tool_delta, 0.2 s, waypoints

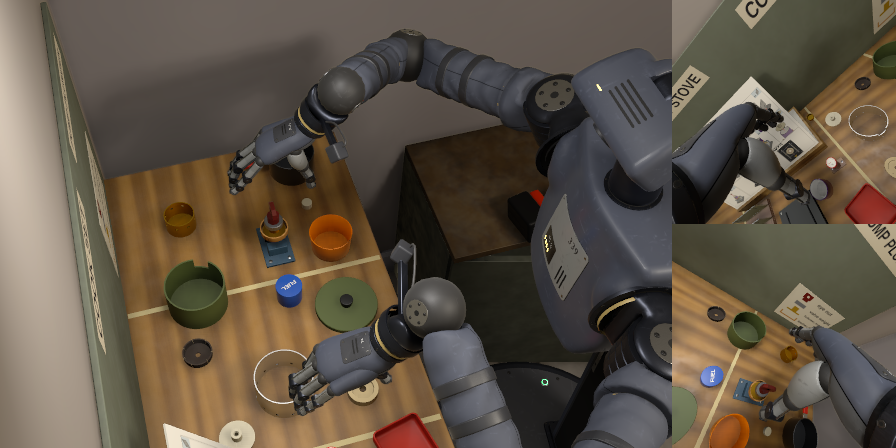R -88 1182 946, 0 100 0, -99 0 -12, 96, tips 16 -5 125, 24 124 115, 4 125 121, -15 126 113, -28 104 102. L 14 1096 538, 0 100 0, 99 0 12, 96, tips 15 12 123, 21 -106 124, 4 -106 125, -13 -107 122, -28 -104 102. Base. Camera 1425, 0 81 59, 100 -1 0

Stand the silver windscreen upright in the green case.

R507500504500500501500t501500500i500502499m500500500r500500500 L500500500 B500500500
